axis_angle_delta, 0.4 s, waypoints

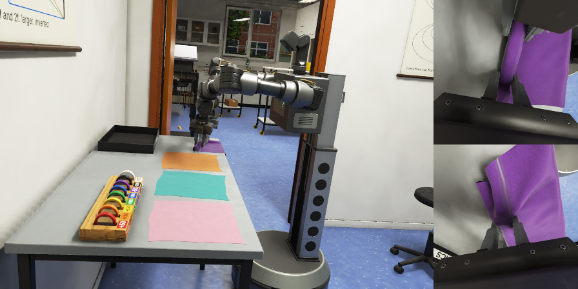R 509 -38 24, 15 20 -97, -95 29 -9, 26. L 535 46 24, 2 -24 -97, -95 28 -9, 25. Base. Camera 641 1766 464, -11 -96 -25, -99 9 9

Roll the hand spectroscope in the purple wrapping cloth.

right position: 1.1 -0.4 3.5; rotation: -0.37 -0.09 0.93 1.4; gripper: 2.2
left position: 0.9 -0.3 3.5; rotation: -0.38 -0.11 0.92 1.3; gripper: 2.1
base: 0.0 0.0 0.0
